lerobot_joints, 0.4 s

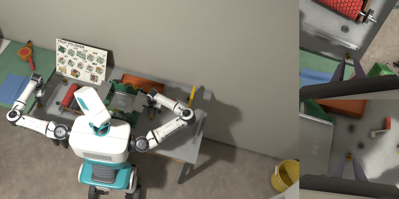R joints 116 54 -123 118 -81 74 63, 399 -250 63, 0 -1 -100, -9 -100 1, 31. L joints 115 86 -114 94 -100 98 -59, 362 585 87, -11 22 -97, -91 -41 1, 31. Torso joints 352. Base. Camera -559 -346 1832, 52 6 -85, 15 -99 2
{"right_j1.pos": 116.2, "right_j2.pos": 54.2, "right_j3.pos": -122.6, "right_j4.pos": 117.5, "right_j5.pos": -81.3, "right_j6.pos": 74.1, "right_j7.pos": 62.7, "right_grip.pos": 25, "left_j1.pos": 114.8, "left_j2.pos": 85.6, "left_j3.pos": -114.4, "left_j4.pos": 93.7, "left_j5.pos": -99.9, "left_j6.pos": 98.3, "left_j7.pos": -59.1, "left_grip.pos": 25, "t1.pos": 351.8, "forward.pos": 0.0, "left.pos": 0.0, "turn_left.pos": 0.0}

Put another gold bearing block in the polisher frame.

{"right_j1.pos": 116.2, "right_j2.pos": 54.1, "right_j3.pos": -122.6, "right_j4.pos": 117.5, "right_j5.pos": -81.3, "right_j6.pos": 74.1, "right_j7.pos": 62.7, "right_grip.pos": 25, "left_j1.pos": 111.9, "left_j2.pos": 86.0, "left_j3.pos": -115.5, "left_j4.pos": 91.0, "left_j5.pos": -101.6, "left_j6.pos": 94.1, "left_j7.pos": -59.8, "left_grip.pos": 25, "t1.pos": 351.8, "forward.pos": -0.1, "left.pos": 0.0, "turn_left.pos": 0.0}
